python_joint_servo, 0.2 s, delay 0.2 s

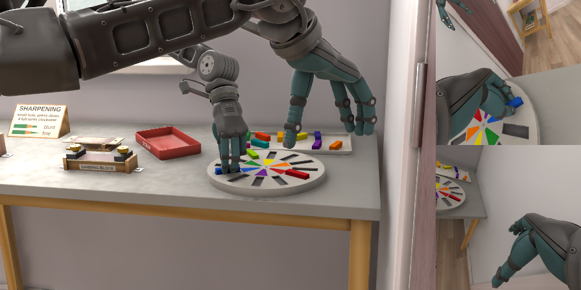R joints -48 31 32 144 49 -65 -9, 300 -354 217, 0 -1 -100, 96 29 0, 96, tips 15 -12 123, 21 106 124, 4 106 125, -13 107 122. L joints 25 47 -76 112 57 -43 -35, 278 61 35, 0 1 -100, 2 100 1, 12, tips 15 -33 125, 24 -60 126, 6 -60 126, -10 -42 59. Torso joints 531. Base. Camera -27 -1016 428, 25 92 -30, 96 -27 -4
right.servo_j([-0.832, 0.534, 0.551, 2.511, 0.856, -1.139, -0.153])
right.gripper.move(0.096)
right.move_thumb(0.015, -0.012, 0.123)
right.move_index(0.021, 0.106, 0.124)
right.move_middle(0.004, 0.106, 0.125)
right.move_ring(-0.013, 0.107, 0.122)
left.servo_j([0.441, 0.815, -1.327, 1.958, 1.002, -0.743, -0.611])
left.gripper.move(0.012)
left.move_thumb(0.015, -0.033, 0.125)
left.move_index(0.024, -0.060, 0.126)
left.move_middle(0.006, -0.060, 0.126)
left.move_ring(-0.010, -0.042, 0.059)
torso.move(0.531)
base.move(0.000, 0.000, 0.000)

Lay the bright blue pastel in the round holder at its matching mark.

left.servo_j([0.440, 0.814, -1.328, 1.955, 1.001, -0.741, -0.613])
left.gripper.move(0.025)
left.move_thumb(0.015, -0.026, 0.125)
left.move_index(0.023, -0.066, 0.126)
left.move_middle(0.006, -0.067, 0.126)
left.move_ring(-0.010, -0.041, 0.062)
